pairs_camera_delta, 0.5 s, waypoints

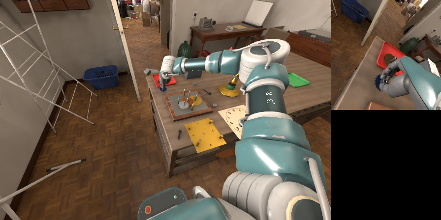R -14 -149 715, 0 64 77, -17 -76 63, 8, tips 15 35 125, 23 58 125, 6 58 126, -9 40 59, -21 40 53. Base. Head -20 50. Camera 1355, 0 -64 -77

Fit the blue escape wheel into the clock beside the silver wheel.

position x=+0 y=-12 z=-14 grip=-8 thumb thumb_x=+0 thumb_y=+11 thumb_z=-3 index index_x=-1 index_y=-5 index_z=-1 middle middle_x=-1 middle_y=-7 middle_z=-3 ring ring_x=-1 ring_y=+2 ring_z=-2 little little_x=+0 little_y=+2 little_z=-2 | base forward=+0 left=+0 turn_left=+0.0
